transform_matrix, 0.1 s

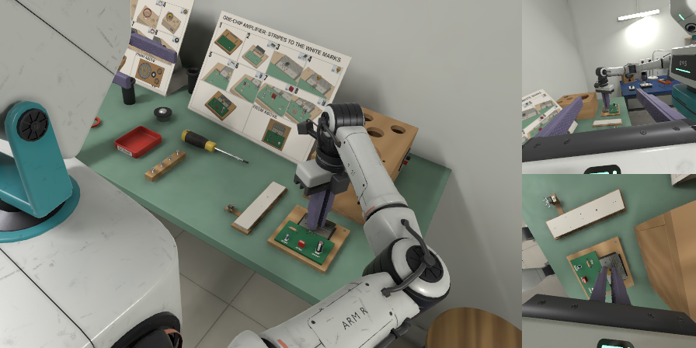R 555 -109 839, 0 0 -100, 91 -41 0, 11. L 451 273 1092, 15 -99 -7, -99 -15 0, 128. Base. Camera -27 -328 1469, 64 41 -65, 60 -79 9
right matrix: 0.412 0.911 0.001 0.555 0.911 -0.412 0.000 -0.109 0.001 0.001 -1.000 0.839; gripper: 0.011
left matrix: 0.013 -0.989 0.149 0.451 -0.068 -0.150 -0.986 0.273 0.998 0.002 -0.070 1.092; gripper: 0.128
base: 0.000 0.000 0.000

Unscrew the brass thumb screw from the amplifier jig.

right matrix: -0.037 0.999 0.001 0.555 0.999 0.037 0.001 -0.109 0.001 0.001 -1.000 0.839; gripper: 0.000
left matrix: 0.013 -0.989 0.149 0.451 -0.069 -0.150 -0.986 0.273 0.998 0.002 -0.070 1.092
